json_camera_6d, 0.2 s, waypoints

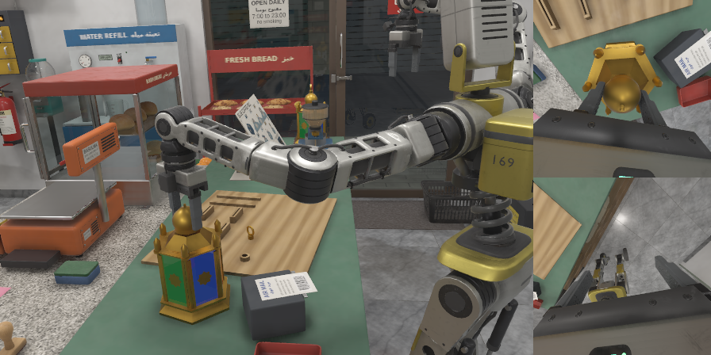R 435 -339 1416, 5 94 34, 76 -25 59, 110. L -169 89 950, 5 94 34, 71 21 -67, 59. Base. Camera 603, -5 -94 -34
{"right": {"position": [0.435, -0.339, 1.416], "rotation": [-0.642, -0.232, 0.730, 0.765, -0.254, 0.592], "gripper": 0.110}, "left": {"position": [-0.169, 0.089, 0.950], "rotation": [0.697, -0.282, 0.659, 0.715, 0.206, -0.668], "gripper": 0.059}, "base": [0.000, 0.000, 0.000]}

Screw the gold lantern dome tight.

{"right": {"position": [0.435, -0.339, 1.416], "rotation": [-0.642, -0.233, 0.730, 0.765, -0.255, 0.592], "gripper": 0.110}, "left": {"position": [-0.170, 0.089, 0.950], "rotation": [0.691, -0.284, 0.665, 0.721, 0.203, -0.663], "gripper": 0.074}, "base": [0.000, 0.000, 0.000]}
